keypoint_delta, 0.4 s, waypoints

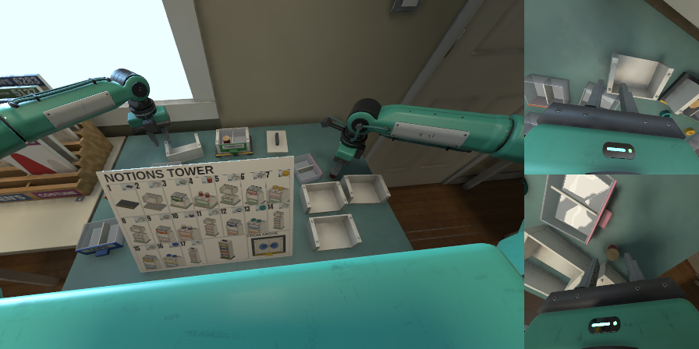R 263 525 413, 0 100 0, 50 0 87, 48. L -359 493 503, 0 100 -1, 93 0 38, 30. Base. Head -6 54. Camera 588, 0 81 58, 100 0 0

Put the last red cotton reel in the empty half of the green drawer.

R500544503499500497499501497 L500500500 B500500500 E500500
